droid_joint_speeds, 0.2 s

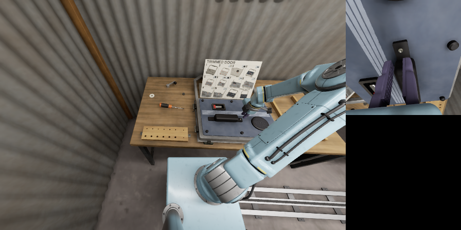R joints 59 38 30 115 -43 40 -105, 428 -273 135, 0 0 -100, -100 3 0, 16. Torso joints 564. Base. Head 0 55. Camera 12 185 741, 57 0 -82, 0 -100 0

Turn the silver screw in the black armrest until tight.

[0.30, 0.15, 0.40, -0.02, -0.47, 0.13, -1.64, 0.78, 0.000, 0.000, 0.000, 0.00, 0.00, 0.00]
